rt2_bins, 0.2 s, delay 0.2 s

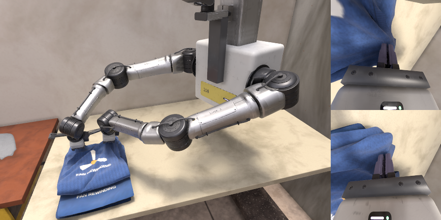R 638 -330 77, -8 -47 -88, -27 -84 48, 4. L 512 -295 77, 2 -50 -87, -31 -83 47, 3. Base. Camera 689 577 688, -44 -75 -49, -84 54 -6

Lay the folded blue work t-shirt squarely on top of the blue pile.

0 128 129 140 135 126 128 165 128 129 139 133 126 129 170 128 128 128
